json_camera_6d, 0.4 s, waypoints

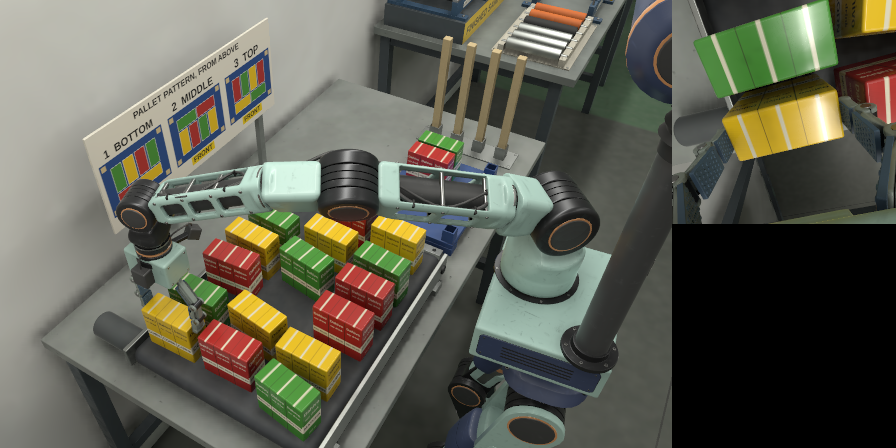R -320 174 1218, -1 73 69, 88 33 -35, 114. Base. Camera 1065, 0 -73 -69
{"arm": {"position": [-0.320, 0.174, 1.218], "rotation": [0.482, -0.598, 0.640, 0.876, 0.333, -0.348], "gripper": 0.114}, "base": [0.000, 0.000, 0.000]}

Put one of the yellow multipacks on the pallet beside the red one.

{"arm": {"position": [-0.314, 0.070, 1.131], "rotation": [0.481, -0.598, 0.641, 0.876, 0.335, -0.346], "gripper": 0.100}, "base": [0.000, 0.000, 0.000]}
